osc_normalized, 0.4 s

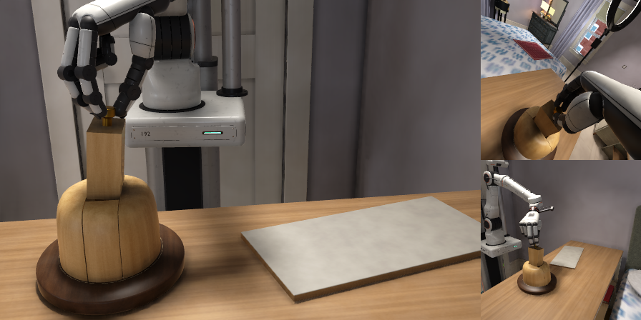R 644 -26 267, 16 -12 -98, 53 -82 19, 12, tips 21 50 175, 34 84 177, 9 83 176, -15 61 79, -31 60 72. Camera 1398 149 449, -94 2 -34, 2 100 -1

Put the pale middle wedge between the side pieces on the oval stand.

[0.015, -0.090, -0.057, 0.151, 0.010, -0.003, 0.99, 0.000, 0.000, 0.000, 0.000, 0.000, 0.000, 0.000, 0.000, 0.000, 0.000, 0.000, 0.000, 0.000, 0.000, 0.000]
